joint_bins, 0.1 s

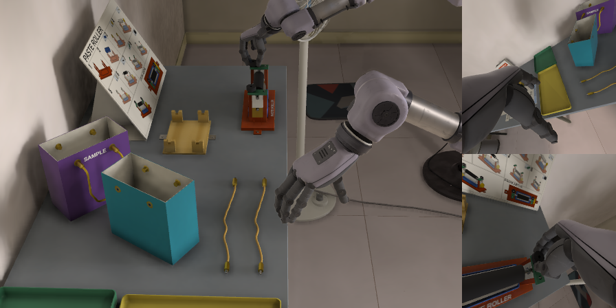R joints -26 37 95 -3 -53 77, 317 -552 127, 0 1 -100, 59 -81 0, 16, tips 7 32 123, 22 62 125, 5 63 125, -12 43 56, -28 40 51. L joints -12 18 131 12 -81 12, 400 321 287, 0 0 -100, -100 0 0, 96, tips 15 12 123, 26 -105 124, 5 -106 125, -16 -106 122, -40 -102 103. Torso joints 663. Base. Camera 698 1204 1041, -14 -81 -57, -98 19 -3

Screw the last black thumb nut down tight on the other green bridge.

142 118 121 121 99 153 3 128 128 128 128 128 128 128 128 128 128 128 128 128 128 128 128 128 128 128 128 128 255 128 128 128 128 128 128 128 128 128 128 128 128 128 128 128 128 128 128 128
